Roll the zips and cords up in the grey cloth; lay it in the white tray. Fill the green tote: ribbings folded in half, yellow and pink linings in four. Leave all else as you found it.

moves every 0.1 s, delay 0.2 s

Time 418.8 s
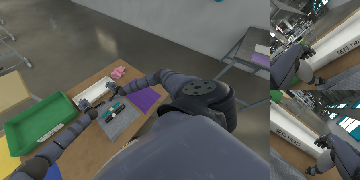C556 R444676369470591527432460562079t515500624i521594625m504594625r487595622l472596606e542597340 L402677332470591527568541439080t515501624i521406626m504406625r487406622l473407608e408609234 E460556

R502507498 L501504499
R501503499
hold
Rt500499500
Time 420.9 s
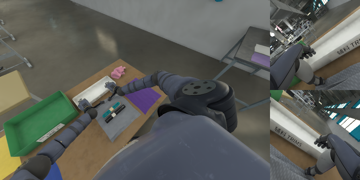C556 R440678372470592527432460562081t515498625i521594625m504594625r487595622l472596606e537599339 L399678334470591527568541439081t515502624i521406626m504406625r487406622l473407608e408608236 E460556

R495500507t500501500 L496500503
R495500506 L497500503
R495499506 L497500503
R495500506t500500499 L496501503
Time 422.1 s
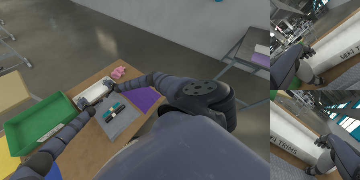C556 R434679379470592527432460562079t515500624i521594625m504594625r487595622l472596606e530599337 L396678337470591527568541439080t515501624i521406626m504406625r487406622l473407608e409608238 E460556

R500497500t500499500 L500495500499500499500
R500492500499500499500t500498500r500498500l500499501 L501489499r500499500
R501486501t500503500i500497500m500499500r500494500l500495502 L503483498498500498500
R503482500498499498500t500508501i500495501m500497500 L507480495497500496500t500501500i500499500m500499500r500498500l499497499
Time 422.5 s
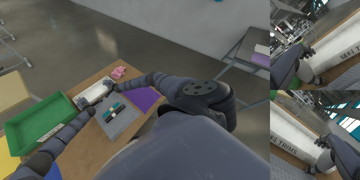C556 R434678379470592527432460562080t515499625i521594625m504594625r487595622l473595607e531598338 L396677337470592527568540438080t515501624i521406626m504406625r487406622l473407608e408607238 E460556

R509480500496498496500t500503500i500498500r500499500l500499501 L515478491496501495500
R515481500495496494500t500501499i500498500m500497500r500501500l500501500 L524481488495502495500t500502500i500498500m500498500r500498500l499496498e489494493
R519485501495495493500t500499499m500498500r500501500l500501500 L531485487494502494500e493496496
R521489502495494494500t500501499i500498500m500497500r500498500l500498501 L534488487494501494500i500498500m500498500r500498500l500498499e497499497
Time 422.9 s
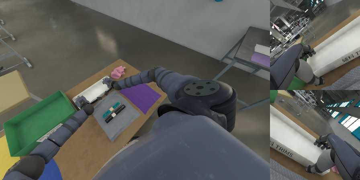C556 R437670379474594523429466562072t515504625i521590626m504592625r487590622l472592608e536589344 L401668334476594523570533436082t515502624i521405626m504405625r487404622l472404607e403605234 E460556

R523492503495493494500t500502500m500498500 L536492487495501495500t500501500e502503499
R523493502495492494500t500508500i500495500m500497500r500497500l500497501 L537495487495502495500t500501500i500499500m500498500l499496498e505504500
R522495501495492494500t500503500i500499500m500499500 L538498489495502495500e508505503
R521497500496492494500t500509500i500497500m500497500r500497500l500497500 L538500492495502495500t500501500i500499500r500499500e510506505
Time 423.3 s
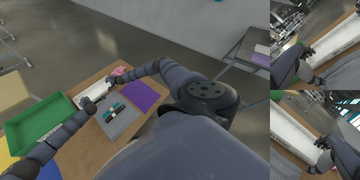C556 R447666379481597514421477557069t515504624i521589626m504589625r487589622l472591609e541578350 L416664328484597516570523433086t515504624i521403626m504403625r487402622l473404607e403605234 E460556

R520499500497491494500t500501500i500499500m500499500 L538503493496502496500e513507507
R519500499497491495500t500507500i500496500m500497500r500497500l500498500 L538503495496502496500t500501500i500499500m500499500e514507508
R518500499497491496500t500501500i500500499m500499500 L538503495496502496500e516507509
R517500498498491496500t500506500i500498500m500498500r500497500l500498500 L539504495496502496500r501499500l499496498e517507509
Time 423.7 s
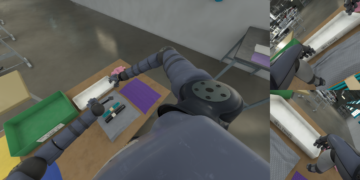C556 R456665379488599507413487547060t515511624i521586626m504587625r487586622l473587609e543568353 L432664324491599510569514429088t515505624i521402625m504402625r487401622l473404607e408608236 E460556

R516499498499490496500t500498500i500498500m500497500 L537509494496502496500
R516500497498490496500t500499500i500497500m500496500r500497500l500498500 L533514493496502496500r500499500
R514500498499491496500t500502500m500499500 L525519494497501497500
R511500498499493497500t500499500i500498500m500497500l500498500 L516523496
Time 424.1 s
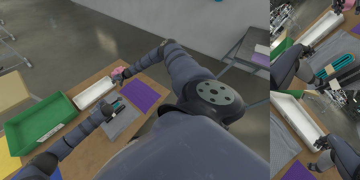C556 R463665378493600503407493535054t515514625i521583625m504584625r488583622l473585609e542561354 L449667321497600504568505427089t515505624i521401625m504401625r488400622l473404606e416612239 E460556

R509500498499494498500t500504500i500498500m500499500r500499500 L507524497499500499500
R507500498499494499500t500499500i500499500m500499500 L502520499
R505499499500496499500m500499500 L500516500
R504500499500497499500 L500511500e502500501
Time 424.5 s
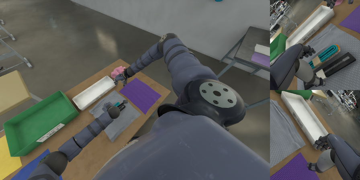C556 R468665377497600501403497525051t515515625i521580625m504581625r488582622l473583609e541557355 L455677320499600501567501426089t515505624i521401625m504401625r487400622l473403606e421615239 E460556

L500506500
hold
hold
hold
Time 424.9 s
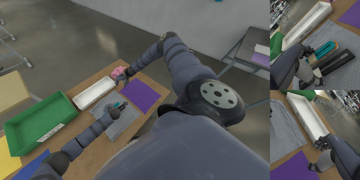C556 R469665377497600500402497521052t515514624i521580625m504581626r488581622l473583609e541556355 L455681320499600501567501426089t515505624i521401625m504401625r487400622l473403606e422615239 E460556

L500502499t500498500i500502500m500501500r500502500l500498499
L500504499t500496500i500504500m500503500r500504500l499500500
L500505499t500495501i500502500m500501500
L500504500t500498500i500501500m500503500
Ll500498499
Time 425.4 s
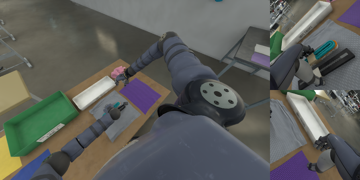C556 R469665377497600500402497521052t515514624i521580625m504581626r488581622l473583609e541556355 L455682320499600501567501426084t515503624i521404626m504403625r487403622l473404607e422615239 E460556

Li500501500l500498499
Lt500499500i500503500m500502500r500502500l500499500
Lt500495501i500502500
Lt500496500i500502500m500503500r500503500l500501500
L500500501t500496500m500501500r500503500l500502501
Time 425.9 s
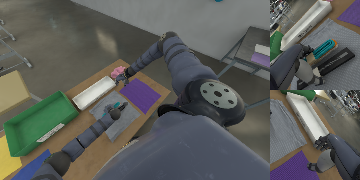C556 R469665377497600500402497521052t515514624i521580625m504581626r488581622l473583609e541556355 L455683320499600501567501426080t515501624i521406626m504405625r487405622l473405607e422616239 E460556

L499500501t500493500i500503500m500502500r500505500l500504502
Lt501487500i500507500m500504500r500503500l500502501
L498500501t501490500r500504500l500503501
L498500502t501488499i500508500m500506499
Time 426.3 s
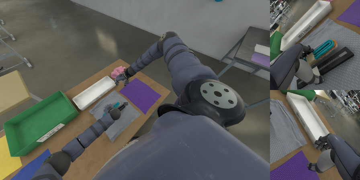C556 R469665377497600500402497521052t515514624i521580625m504581626r488581622l473583609e541556355 L455683320499600501567501426072t515495625i521408625m504408625r487409622l473408608e423615239 E460556

L498499502t500494500i500506500m500506500r500508500l500508501
L498499502t499505500i500502500m500503500r500503500l500502500
L498499502t499503500i499500500m500503501r500503500l500503500
L499500502t499504500i500503500m500502500
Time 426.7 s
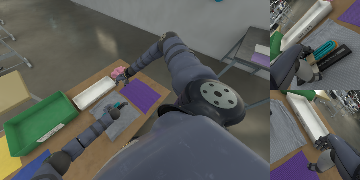C556 R469665377497600500402497521052t515514624i521580625m504581626r488581622l473583609e541556355 L454683321499600501567501426057t516486624i521414625m504414625r487415622l473414609e422615239 E460556

L499500501t500499500i500504500m500503500r500502500l500502500
L498500501t500496500i500502500m500501500r500505500l500504500
L498500501t501491500i500503500m500502500l500504500
Lt501486499i500506500m500503500r500504500l500503500
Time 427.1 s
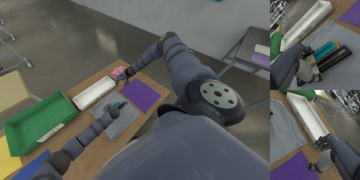C556 R469665377497600500402497521052t515514624i521580625m504581626r488581622l473583609e541556355 L453683321499600501567501426058t515490625i521417626m504417625r487417622l473416609e422615240 E460556

Lt501484498i500507499r500502500l499502500
Li500508499m500504499l499502500
Lt500485498i500508499m500505499l500502500
Lt500486498m500504499l500502500
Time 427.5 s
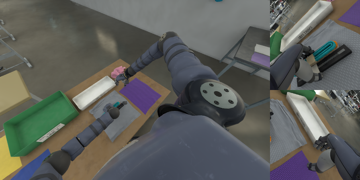C556 R469665377497600500402497521052t515514624i521580625m504581626r488581622l473583609e541556355 L453683322499600501567501426053t516486624i521417625m504418625r487418622l472419609e422615240 E460556

Lt500490499i500506500l500501500
Lt500486498i500508500m500504500l500501500
Lt500485498l500502500
Li500509500m500505500
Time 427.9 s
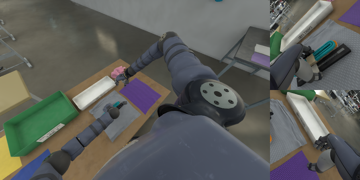C556 R469665377497600500402497521052t515514624i521580625m504581626r488581622l473583609e541556355 L453683322499600501567501426052t516485624i521418625m504419625r487419622l472420609e422615240 E460556

Li500509499
Lt500485498r500502500
Ll500502500
Lt500484498
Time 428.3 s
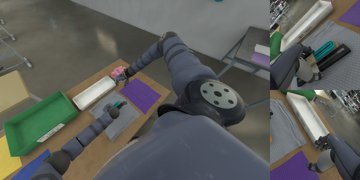C556 R469665377497600500402497521052t515514624i521580625m504581626r488581622l473583609e541556355 L453683322499600501567501426051t516485624i521419625m504420625r487419622l472421609e422615240 E460556

Lr500502500
Ll500502500
Li500509499m500505499
Lr500502499
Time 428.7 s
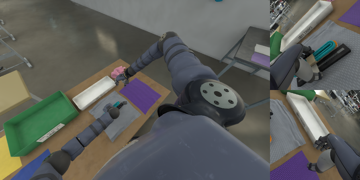C556 R469665377497600500402497521052t515514624i521580625m504581626r488581622l473583609e541556355 L453683322499600501567501426051t516485625i521419625m504420625r487420622l472421609e422615240 E460556

Ll500502500
hold
hold
hold
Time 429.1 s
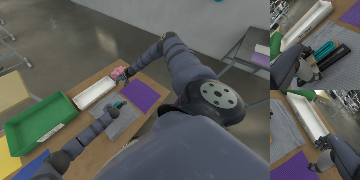C556 R469665377497600500402497521052t515514624i521580625m504581626r488581622l473583609e541556355 L453683322499600501567501426050t516485625i521420625m504421625r487420621l472422609e422615240 E460556

Ll500502500
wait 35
L500498500
L500496501
L499494501
L499493501
L498494501
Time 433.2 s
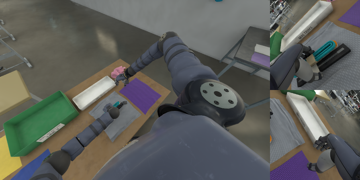C556 R469665377497600500402497521052t515514624i521580625m504581626r488581622l473583609e541556355 L453682322499600501567501426050t516485625i521420625m504421625r487420621l472423609e422615240 E460556

L498497501
hold
hold
hold
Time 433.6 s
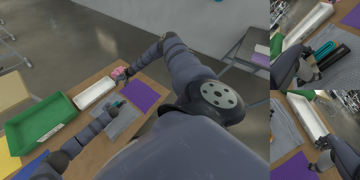C556 R469665377497600500402497521052t515514624i521580625m504581626r488581622l473583609e541556355 L452680322499600501567501426050t516485625i521420625m504421625r487420621l472423609e421614240 E460556

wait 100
L499500501
L497500502
L495499504
L494500505
L494501505
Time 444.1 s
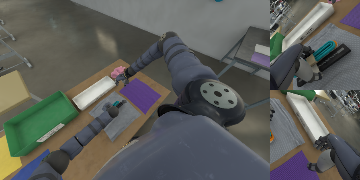C556 R469665377497600500402497521052t515514624i521580625m504581626r488581622l473583609e541556355 L451680323499600501567501426050t516485625i521420625m504421625r487420621l472423609e421614240 E460556

L495502505
L496503503
L498504502
L499504501
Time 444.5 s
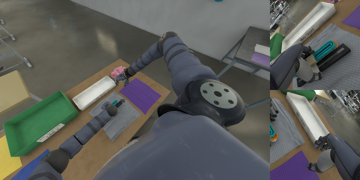C556 R469665377497600500402497521052t515514624i521580625m504581626r488581622l473583609e541556355 L449681325499600501567501426050t516485625i521420625m504421625r487420621l472423609e421614241 E460556

L500503500
hold
Lt500487499i500506500m500503500
Lt500496500i500502500m500501500r500501500l500501500
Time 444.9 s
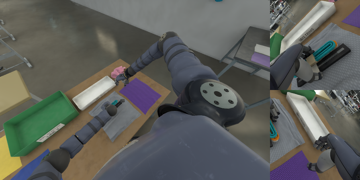C556 R469665377497600500402497521052t515514624i521580625m504581626r488581622l473583609e541556355 L449683325499600501567501426050t516485625i521420625m504421625r487420621l472423609e422614241 E460556

Lt500501500i500499500m500499500r500499500l500499500
Lt500502500i500498500m500498500r500498500l500497500
Lt499500500i500499500m500499500l500498500
Lt500501500i500499500m500498500r500498500l500498500
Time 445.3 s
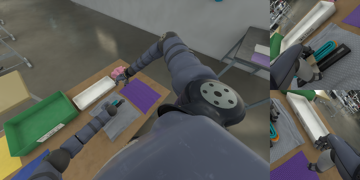C556 R469665377497600500402497521052t515514624i521580625m504581626r488581622l473583609e541556355 L449683325499600501567501426055t516488625i521418625m504419625r487420621l472422609e422614241 E460556

Lt500502500i500497500m500497500r500497500l500497500
Lm500497500
Lt500505500i500495500m500496500r500495500l500493500
Lt499504500i500497500r500497500l500492500
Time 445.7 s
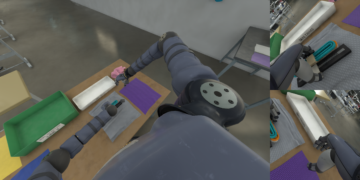C556 R469665377497600500402497521052t515514624i521580625m504581626r488581622l473583609e541556355 L449683325499600501567501426059t516490625i521415625m504416625r487417621l472418609e422614241 E460556

Lt499502500i500499500l500495500
Li500502500
Lt499502500i500499500m500498500r501498500
Li500499500l501500500
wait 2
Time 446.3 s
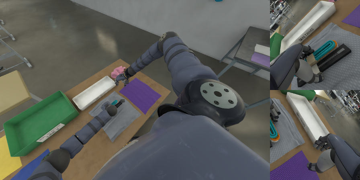C556 R469665377497600500402497521052t515514624i521580625m504581626r488581622l473583609e541556355 L449683325499600501567501426068t515495625i521412625m503412625r488412621l473411609e422614241 E460556

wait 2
R499500499500499500500 L500495500
R497500498500498500500 L500490500
R495500497500497500500 L500483500
R494500496500497500500 L499478499t500499500l499498500
R492500495500496500500 L494472499500503500500i500502500m501501500r500501500l499503500e483490500
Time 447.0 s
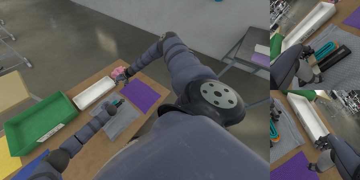C556 R468665376497600500402497519052t515514624i521580625m504581626r488581622l473583609e539556355 L449679325499600501567501426068t515495625i521412625m503412625r488412621l473411609e421613241 E460556

R491501494500495500500 L488471499500507500500l499500500
R489502494500494500500 L481478498500510500500
R488503493500494500500 L477487497500512500500t500494500i500504500m500502500r500502500l500499500
R488503493500494500500 L474494497500513500500t500498500i500501500
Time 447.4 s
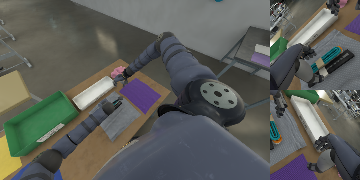C556 R465666374497600500401497513052t515514624i521580625m504581626r488581622l473583609e535557354 L445669325499600502562502422066t515494625i521413625m504412625r488413621l473412609e412609239 E460556

R488504492500494500500 L473499496500513500500t500498500i500502500m500503500r500502500l500502500
R487505492500495500500 L473501496500513500500i500502500m500501500
R487506492500495500500 L473502496500513500500t500495500i500505500m500502500r500502500l500502500e476485486
R487506492500496500500 L473502496501513500500t500502500i500501500m500501500
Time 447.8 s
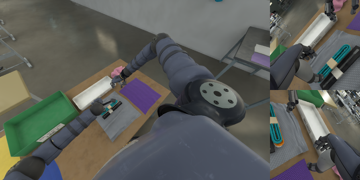C556 R459668371498600500400498503052t515514624i521580625m504581626r488581622l473583609e530558354 L433667323499600501544502410061t515491625i521416625m504415626r488415621l473413609e401604233 E460556

R487507492500497500500 L473503496501513500500t500497500i500502500m500502500r500503500l500503500
R488509492500497500500 L475503497500513500500t500499499i500499500m500503500
R489510492500497500500 L476503498500513500500i500502500m500501500r500502500
R491510493 L479507499500512500500t500493499i500505499m500502499
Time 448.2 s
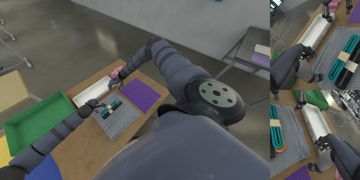C556 R454670368498600500400498498052t515514624i521580625m504581626r488581622l473583609e524561352 L423668322499600502528503404058t515490625i521418625m504416626r488417621l473415609e393598228 E460556

R493510494500499500500 L484511500500510500500t500498500i500502500m500501500r500501500l500501500
R494508496 L488514501500508500500t500494500i500503500m500503500
R495506496 L491515501500507500500t500502500i500498500m500501500
R497505497 L493513501500505500500i500498500
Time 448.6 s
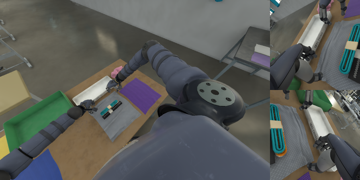C556 R451674365498600500400498496052t515514624i521580625m504581626r488581622l473583609e521565351 L415671322499600502512502401050t515485624i521421625m504418625r488418621l473417609e390594227 E460556

R498503498 L495510500501503500500
L498505500
L500502499500501500500
hold
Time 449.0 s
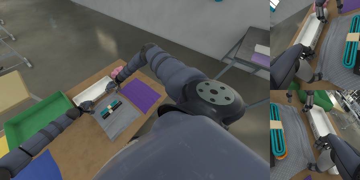C556 R449676364498600500400498496052t515514624i521580625m504581626r488581622l473583609e520567350 L412676322500600503505503400052t515486624i521420625m504419625r488418621l473417609e390594228 E460556

R500500500
R500500500500499500500
L500500501500501500500
R499500500500498500500 L499500501500503500500
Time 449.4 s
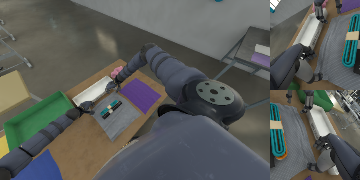C556 R449676364498600499400498495052t515514624i521580625m504581626r488581622l473583609e520567350 L412676322500600503505503400052t515487624i521420625m504419625r488418621l473417609e390594228 E460556

R499501500500496500500 L499500501500504500500
R499502500500495500500 L499501501500504500500
R499502500500495500500 L499502501499504500500
R499503500500496500500e499506498 L499503501499504500500e499492508
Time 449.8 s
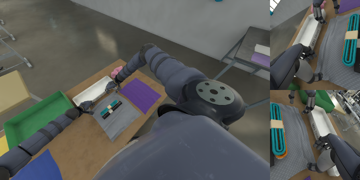C556 R449677364498600499401498490052t515514624i521580625m504581626r488581622l473583609e518567350 L412677323500600503500503400052t515487624i521420625m504419625r488418621l473417609e390593229 E460556

R499506500500496500500e500509498 L500505502500504500500e500493509
R499508500500496500500e499511497 L500508502500504500500e502497508
R499511500e498512495 L500511500
R499512500e499514495 L499512500500501500500
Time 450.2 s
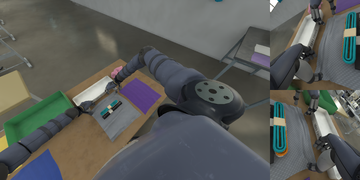C556 R448679364498600499401498484052t515514624i521580625m504581626r488581622l473583609e517571349 L412679324500600502494502400052t515487624i521420625m504419625r488418621l473417609e390590233 E460556

R500511500e500513496 L500510500
R500508500e501510497 L501508500
R500505501l498501500
hold
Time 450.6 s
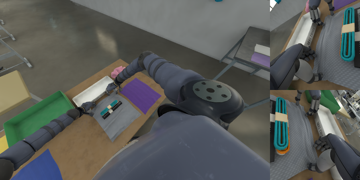C556 R448683364498600499401497483052t515514624i521580625m504581626r488581622l474582609e517576347 L411683324500600502493502400052t515487624i521420625m504419625r488418621l473417609e391592234 E460556

Rl498501500 L499502500
R500503500500499500500t499499500l498501500
Lt501500501
hold
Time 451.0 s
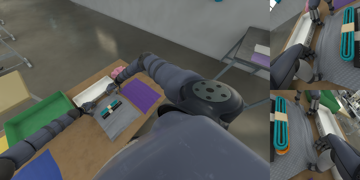C556 R448683365498600500401498483052t516513624i521580625m504581626r488581622l472583609e517576347 L412683324500600502493502400052t515487624i521420625m504419625r488418621l473417609e391592234 E460556

Lt501501501
Rt498500500l501500500
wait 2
Rr500497500l500497500 L500503500r499503500l500503500
Rt499505500i500497500m500498500r500494500l500493500 Lt500495499i500503500m500501500r499506500l500506500
R499502500t499503500m500496500r500497500l500497500 L500503501t501489499i500506500m500503500
Rt500504500i500498500m500499500r500496500l500496500 Lt501485498i500508500m500504500
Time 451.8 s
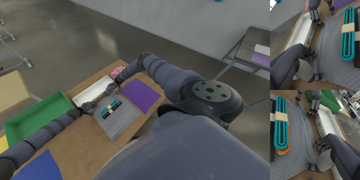C556 R448683364498600500401498483052t516513624i521580625m504581626r488580622l472582609e517576347 L411683324500600502493502400052t515487625i521420625m504419625r488420621l473419609e391592235 E460556

R498503500t500512498i500494499m500497499r500497500l500497500 L499503502t501485498i500507499m500505499r500503500l500502500
R498503500t501520497i500491499m500495499r500496500 Lt501487498i500507499m500505499r500505500l500504500
Rt501521496i500490499m500494499r500497500l500497500 L500502502t500491498i500506499m500506499r500506500l500506500
R498502500t501516497i500491499m500493499r500496500l500496500 Lt500494499i500505500m500505500r500506500
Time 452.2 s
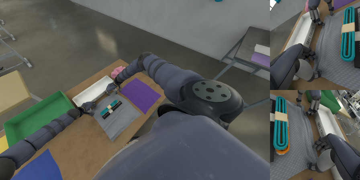C556 R447683364498600500402498483042t515519624i521575625m504577625r488575622l473576609e516576347 L411683324500600502493502400033t516474623i521428625m504424625r487425621l473423609e392592235 E460556

R498502500t501510498i500492499m500493499r500494500l500494500 L500502501t500496499i500505500m500505500r500505500l500505500
R499503500t500504499r500494500l500494500 L500502501l500504500
R500503500t500501500m500496500r500494500l500494500 L500503501t500497500i500504500m500503500r500503500l500504500
R500504500t500499501m500497500r500495500l500495500 Lt500497500i500504499m500503500r500503500l500503500
